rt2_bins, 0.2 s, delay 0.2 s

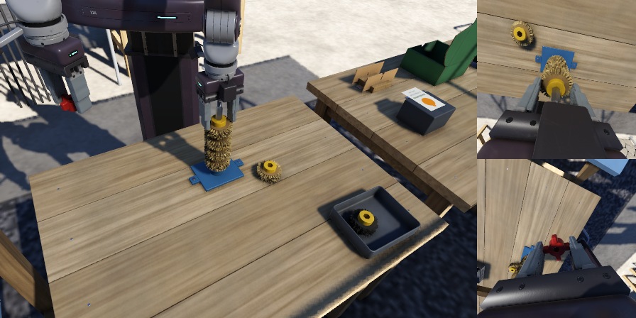R 393 -84 1051, 0 0 -100, -47 -88 0, 49. L 310 198 952, 1 0 -100, 48 -88 0, 60. Base. Camera 900 192 1414, -70 7 -71, 3 100 7

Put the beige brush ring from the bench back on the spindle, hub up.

0 128 128 128 128 128 128 147 127 130 161 128 128 128 94 128 128 128
